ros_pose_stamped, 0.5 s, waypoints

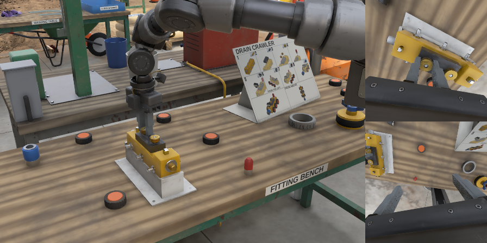R 508 51 1248, 0 0 -100, 0 -100 0, 110. L 622 337 961, 0 0 -100, -98 18 0, 25. Base. Camera -65 1060 1448, 55 -72 -42, -80 -60 -1
right_pose: {position: {x: 0.5078, y: 0.0510, z: 1.2481}, orientation: {x: 1.000, y: 0.000, z: 0.000, w: 0.000}}
right_gripper: {position: 0.1100}
left_pose: {position: {x: 0.6216, y: 0.3374, z: 0.9611}, orientation: {x: 0.641, y: -0.768, z: 0.000, w: 0.002}}
left_gripper: {position: 0.0248}
base: {forward: 0.0000, left: 0.0000, turn_left: 0.000}

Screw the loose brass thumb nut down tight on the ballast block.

right_pose: {position: {x: 0.5075, y: 0.0513, z: 1.2481}, orientation: {x: 1.000, y: 0.000, z: 0.000, w: 0.000}}
left_pose: {position: {x: 0.6213, y: 0.3387, z: 0.9616}, orientation: {x: 0.701, y: -0.713, z: 0.000, w: 0.002}}
left_gripper: {position: 0.0378}
base: {forward: 0.0001, left: 0.0000, turn_left: 0.000}
